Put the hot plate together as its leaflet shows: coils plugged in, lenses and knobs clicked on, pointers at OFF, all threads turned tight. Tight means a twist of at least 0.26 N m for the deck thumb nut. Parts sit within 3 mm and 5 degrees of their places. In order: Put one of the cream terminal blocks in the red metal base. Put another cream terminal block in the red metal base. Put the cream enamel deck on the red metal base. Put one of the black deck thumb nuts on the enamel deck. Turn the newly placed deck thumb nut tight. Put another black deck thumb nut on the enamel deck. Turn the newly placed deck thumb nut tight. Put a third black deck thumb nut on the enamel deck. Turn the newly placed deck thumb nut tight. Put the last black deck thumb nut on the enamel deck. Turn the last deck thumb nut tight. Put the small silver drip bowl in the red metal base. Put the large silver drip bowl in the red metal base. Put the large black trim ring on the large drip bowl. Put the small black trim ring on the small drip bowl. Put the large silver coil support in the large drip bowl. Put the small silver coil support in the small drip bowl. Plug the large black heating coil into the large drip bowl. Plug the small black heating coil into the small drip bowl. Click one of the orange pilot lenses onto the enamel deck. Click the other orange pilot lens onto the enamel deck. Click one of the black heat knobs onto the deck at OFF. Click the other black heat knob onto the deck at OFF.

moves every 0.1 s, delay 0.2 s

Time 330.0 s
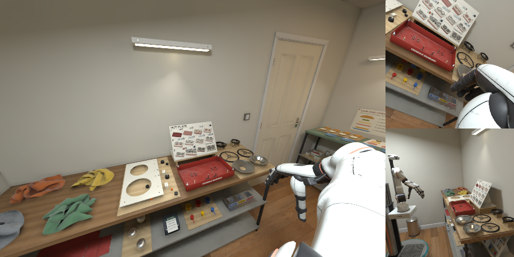C521 R593612350500600500483500599136t521485675i530648677m506649678r482650673l460647646e522541255 E490521

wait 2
Ri501500500m501500500r500485502l500497502
Ri503500500m502500500r501441491l502469509
Rm503500500r502417458l509424494
Ri502501500r503433425l510416454
Rr502472437l506449436
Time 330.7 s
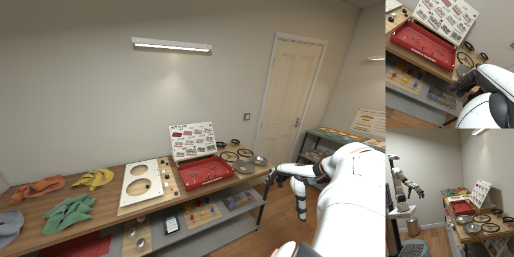C521 R593612349500600500483500599136t521485675i533648677m508649678r483585658l464605654e522541255 E490521

Rr501496469l501488453
Rr501500493l500502480
Ri501499500r500500497l501502492
R494501505t500506502i501494501m500494500r500500498
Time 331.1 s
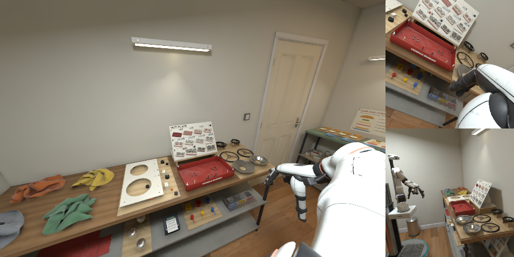C521 R593612349501600500483500599136t521484675i533648677m509649678r485557596l469554590e522541255 E490521

R485502513t500511501i500490500m500488500
R474504522t500511501i500494499m500488500
R465505529500499500500t500511500i500496498m500488500
R460506533t500511500i500493499m500488500
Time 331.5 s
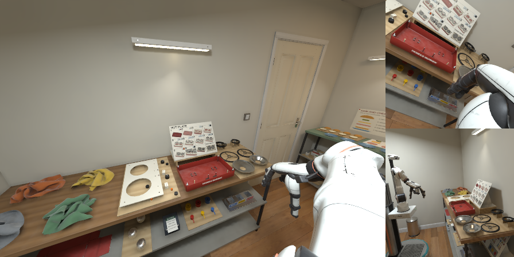C521 R587614355500600499483501599120t522495677i533635679m509638678r486557594l470556585e522541254 E490521

R458506532501499500500t500512500i500489500m500488500
R455506530t500511500i500489500m500488500
R453506527502499500500t500511500i500488500m500488500
R451506523t500510500i500489500m500488500
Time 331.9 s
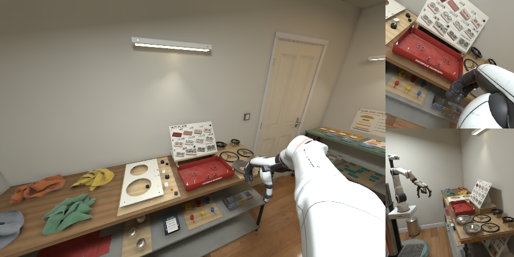C521 R569616369501600498482502598093t522509677i533624678m509622678r486557594l470556585e525541251 E490521

R450506520502499501500t500509500i500489500m500488500
R449506516t500509500i500488500m500488500
R448506513501499501500t500509500i500488500m500488500
R448506509t500510500i500488500m500489500
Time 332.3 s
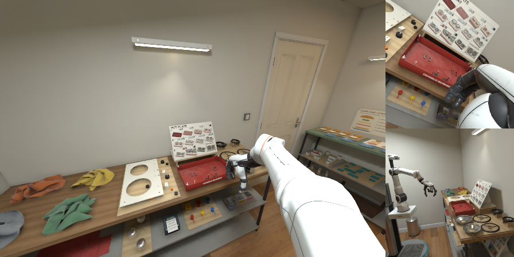C521 R547619378502600498480502598065t522521677i533609678m509606678r486557594l470556585e529541249 E490521

R447506506501499501500t500510500i500494500m500495500
R447506502t500510500i500494500m500497500
R447506500501499502500t500504499i500496499m500496499r500500499
R454505499t501515496i499489498m500490497r500501496l500500497
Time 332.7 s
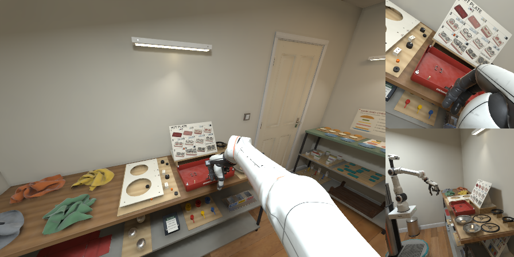C521 R524622381502600498479502598042t522534677i533598678m509597678r486557594l470556585e532541249 E490521

R465504499501499501500t499500500i500499500m501500500r500501500l500499500
R479502499t500508499i500497500m500498500r500500499l500500499
Rt499495502i501505501m500505502r500500502l501500502
R499500500m500503501
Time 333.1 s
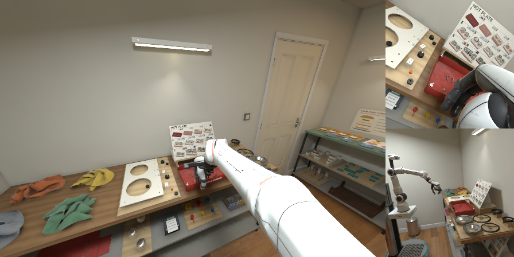C521 R509624381502600499478501598030t521541676i533592678m509592677r486557592l469555584e535541250 E490521

hold
hold
R500502499
R500509499e500509499
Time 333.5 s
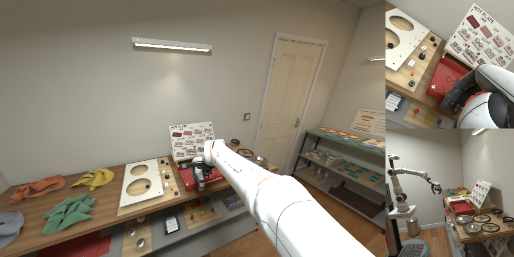C521 R508624381501600499478501598036t521538677i534595678m509595678r486557593l470555585e535541250 E490521

R500517499e500518499
R501523500e500522500
R501524500e500521500
R501523500e500521500
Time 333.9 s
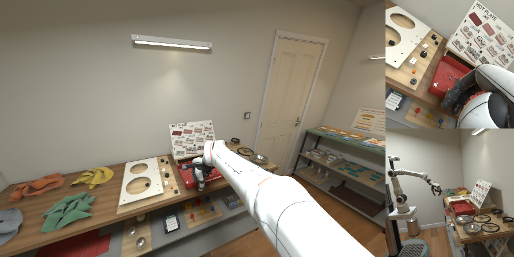C521 R508625381501600499478501598036t521538677i534595678m509595678r486557593l470555585e535541250 E490521

R500517500e500521499
R500509500e500517498
hold
hold
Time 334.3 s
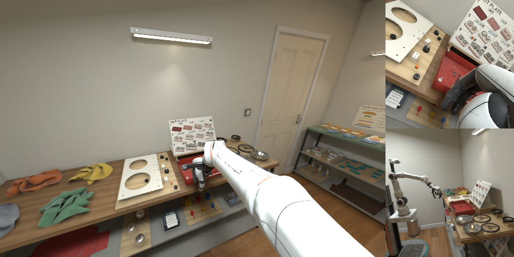C521 R508624381501600499478501598036t521538677i534595678m509595678r486557593l470555585e535541250 E490521

hold
hold
hold
B503501500
B511505501
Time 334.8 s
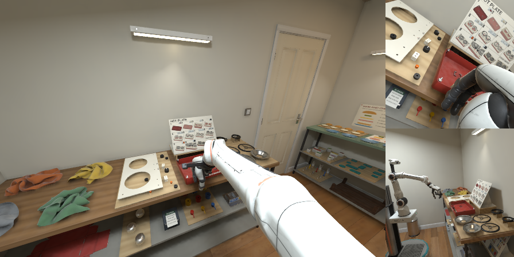C521 R508624381501600500478501598036t521538677i534595678m509595678r486557593l470555585e535541250 E490521

R500500500 B522511503
B533516505
B542520506
B549523506
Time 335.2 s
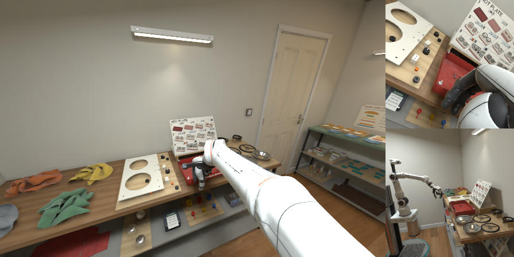C521 R508624381500600500478500598036t521538677i534595678m509595678r486557593l470555585e533541252 E490521

B553525507
B556527508
B557528508
B555526507
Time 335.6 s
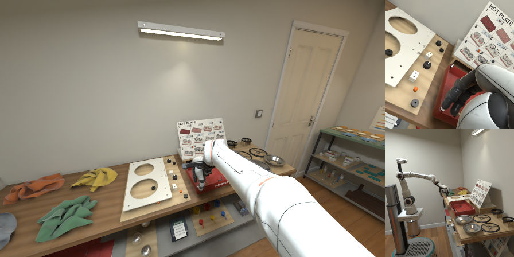C521 R508624381501600500478501598036t521538677i534595678m509595678r486557593l470555585e533541253 E490521

B552524507
B546522506
B538518505
B530514504
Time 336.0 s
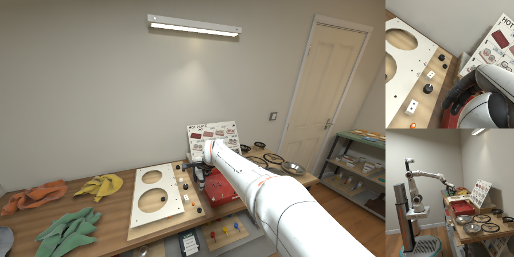C521 R508624381501600499478501598036t521538677i534595678m509595678r486557593l470555585e534541251 E490521

B519509503
B508504501
hold
hold
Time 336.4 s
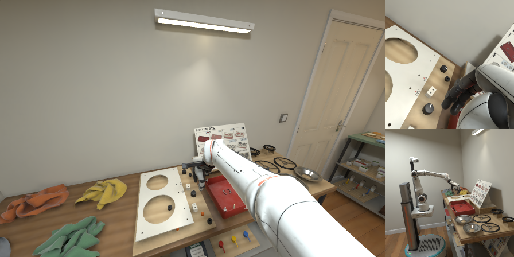C521 R508624381501600499478501598036t521538677i534595678m509595678r486557593l470555585e535541249 E490521

hold
hold
hold
E500501
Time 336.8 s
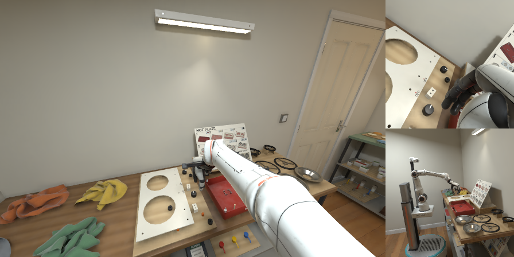C521 R508624381501600499478501598036t521538677i534595678m509595678r486557593l470555585e535541250 E490521

E503517
E509544
E515572
E517586
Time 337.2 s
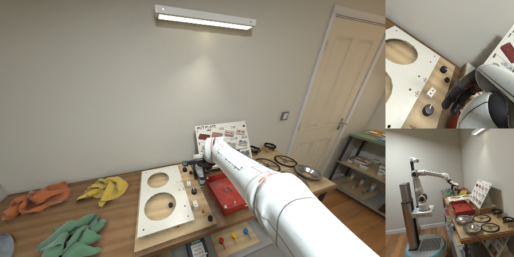C525 R510622381501600499479501598036t521538677i534595678m509595678r486557593l470555585e535540249 E491525

E516577
E510550
hold
hold
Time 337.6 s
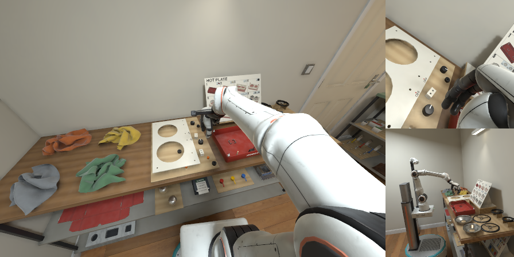C543 R520615383501600499486501599036t521538677i534595678m509595678r486557593l470555585e536533250 E495543

hold
hold
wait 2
R496495509500501500500t500497500i500502500m500503500
R491492520500503500500i500503500
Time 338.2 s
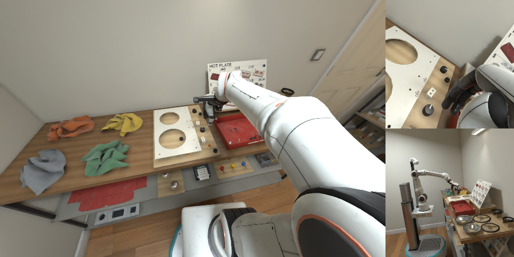C545 R521615383501600499486501599036t521538677i534595678m509595678r486557593l470555585e537532250 E495545

R485493533500504500500
R482499540500504500500
R482512540501504500500
R485527532501504500500
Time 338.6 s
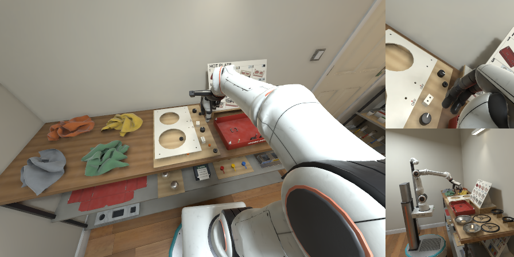C545 R516612394500600499491501600042t521535677i534598678m509598678r486557593l470555585e536531263 E495545

R491539521502503500500
R495544512502502500500
R498538505
R499528503
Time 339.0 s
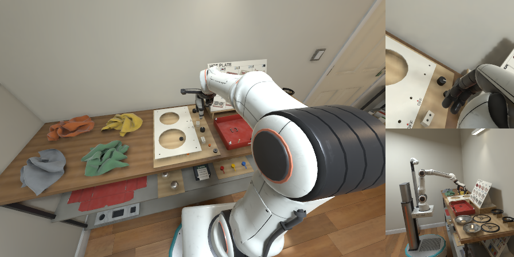C545 R511625406501600498496502600042t521535677i534598678m509598678r486557593l470555585e534532277 E495545

R500514500
hold
hold
hold
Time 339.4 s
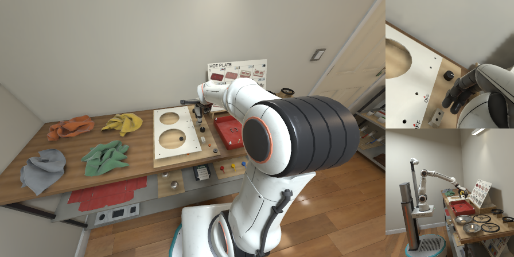C545 R510636407501600499496501600042t521535677i534598678m509598678r486557593l470555585e533533280 E495545

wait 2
R501499499
hold
R501498499
hold
R501499499
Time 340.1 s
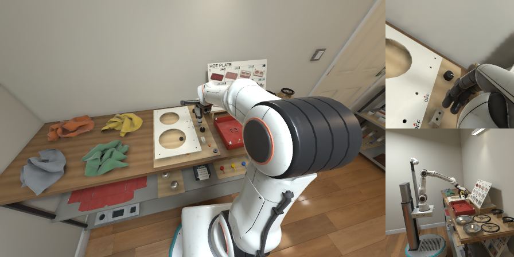C545 R510636407501600499496501600042t521535677i534598678m509598678r486557593l470555585e533533280 E495545

hold
R500503502500501500500t501496500i500503500m500504500
R498508508501502500500
R496513511
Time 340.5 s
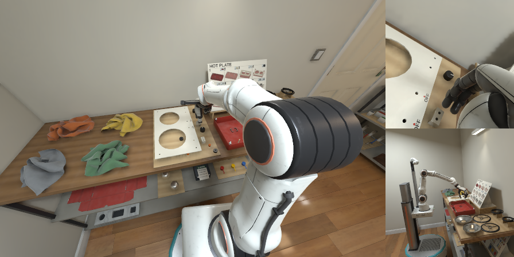C545 R510636408501600500497501600044t521534677i534599678m509599678r486557593l470555585e533533281 E495545

R496517509501501501500t500499500
R498518505
R500517502501501500500
R501512500t500506500i500495500m500494500
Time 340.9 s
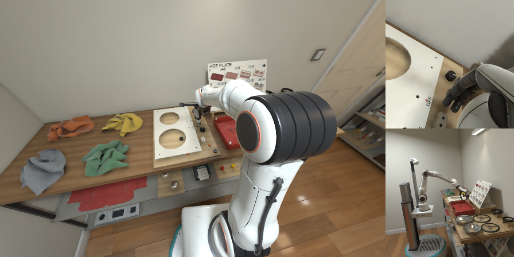C545 R508643412500600500499500600049t522531677i534601678m509602678r486557593l470555585e532534287 E495545

R501505499500500500500
Ri500495500m500494500
Rt500504500i500495500m500494500
Rt500504500i500495500m500494500
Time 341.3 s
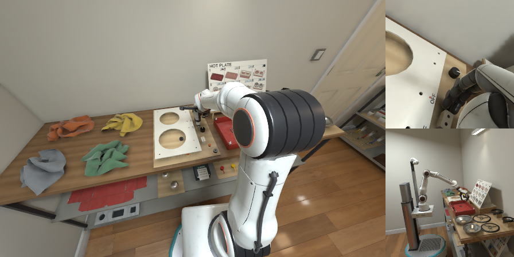C545 R508647412500600500499500600038t522537677i534596678m509596678r486557593l470555585e531535288 E495545

Rt500504500i500495500m500494500
Rt500501500i500499500m500498500
Rt500513497i499495498m499494497r500500498l500500498
Rt502525493i498490497m499489495r500500496l500500496
Rt503532489i498486495m499485493r500500496l501500496
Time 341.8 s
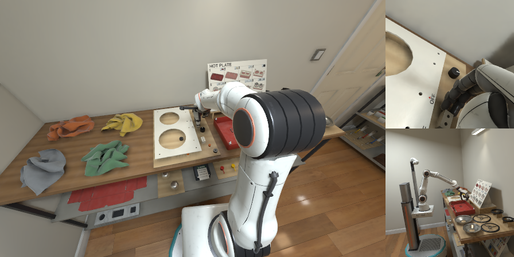C545 R508646412500600500499500600033t522538677i534592678m509592679r486557593l470555585e531535288 E495545

R500493499i498486496r500500496l501501496
R501483498500501500500t502531490i498484496m500484494r500500496l501501496
R506470497500505500500r500501496
R515462495500511500500t501524493i498487496m500488495r500501496l500501497
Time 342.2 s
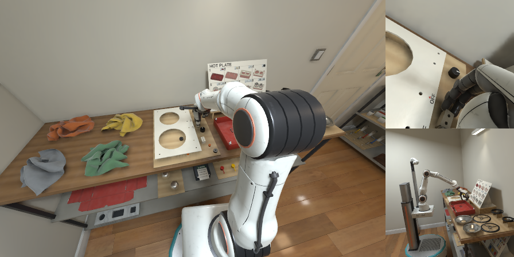C545 R508646412500600500499500600029t522541676i534592678m508591678r486557589l470556580e531535288 E495545

R525459493500517500500t501523493i498488496m499488495r500501496l500501497
R533462490500523500500t501526492i498487496m499486495r500501496l500501497
R540471487500526499500t501529491i498485496m499485494r499501497l500501497
R545484486500528499500t502531490i498485495r499501498
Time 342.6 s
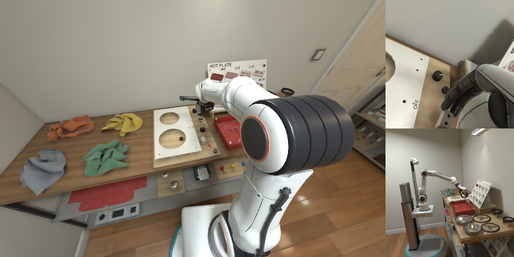C545 R516629410499600501519499598030t522540676i534592678m509591678r486558583l470557575e533532278 E495545

R549493486499530499500r499502498l500501498
R550498485499530499500l500501499
R550501485499530498500
R549504485499529498500
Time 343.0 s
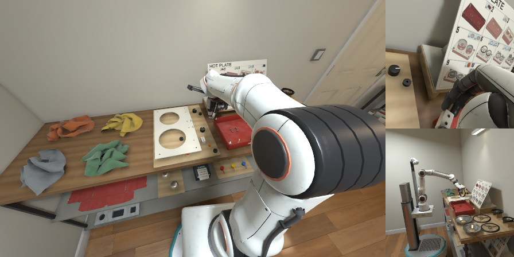C545 R535623404499600502558500581029t522541676i534591678m509591678r486560580l469559572e535532274 E495545

R546510486499529499500
R543520487498529499500
R536525490498525498500
R526524493499518498500
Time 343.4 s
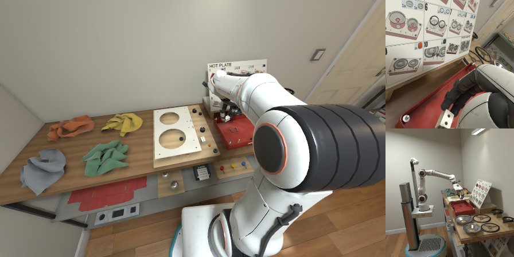C545 R556626398499600502587500549029t522541676i534591678m509591678r485560580l469559572e535532278 E495545

R515516495500511498500
R506507497
R501501498499501499500
Rt500524493i498488497m500487495r500501499
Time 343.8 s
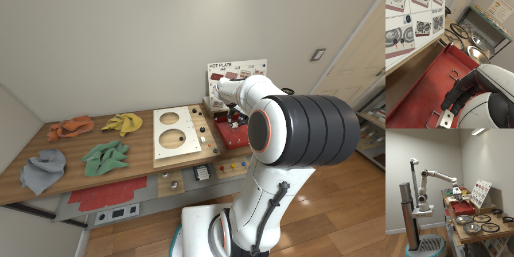C545 R565635395500600501596500526029t522541676i534591678m509591678r485560580l469559572e536533284 E495545

Rt500521494i498489497m500489496
R502502500502500502500
R504506500506499505500
R506509499509498508500t501523493m499488495
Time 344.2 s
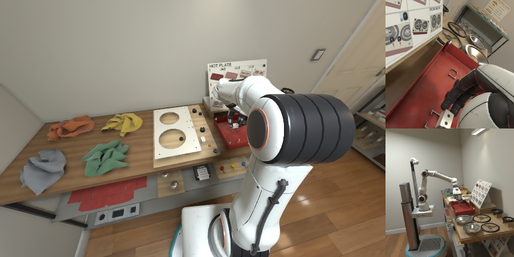C545 R565635395500600501596500526030t522540676i534592678m509591678r486561579l469559572e536533284 E495545

R507510498511498510500t501526492i498487496m499486494
R507511499512498510500t501529491i498485496m499485494
R506510499511499509500t502531490
R504508499508499507500i498485495
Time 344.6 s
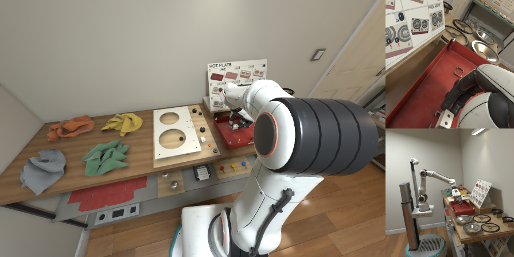C545 R567639396487598514595508529030t522540676i534592678m509591678r486561579l469559572e537532278 E495545

R502507499m499484493
R501505499
R502502499t501528491i498486496m500486494
R502502499500501499500t501529491m500486495
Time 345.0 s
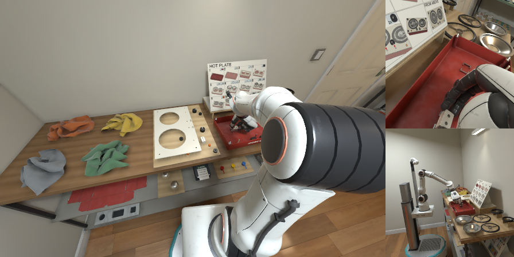C545 R568643397479595523594513532029t522540676i534591678m509591678r486561579l469559572e538532276 E495545

R501502499501501496500t501531490i498485496
R499502499502501492500m499485494
R497502498503502488500
R496501498504502488500
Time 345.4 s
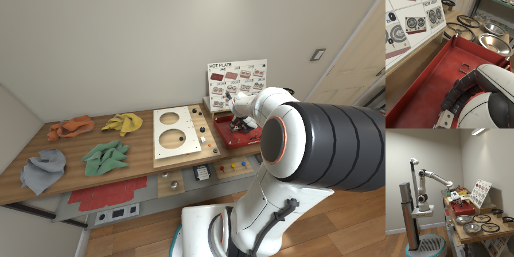C545 R568644396483596524595509531029t522540676i534590678m509590678r486561579l469559572e537532276 E495545

R497501498503501492500
R500500498499500497500
R501499499494499500500
R502499501489500500500
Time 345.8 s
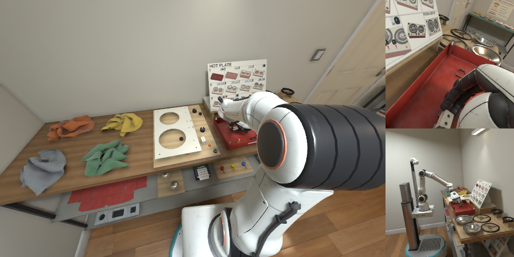C545 R567644396497596528595495529029t522540676i534591678m509591678r486561579l469559572e536532276 E495545

R501500503486500498500
R499501504485500497500
R499502503487500497500
R499502502491500498500
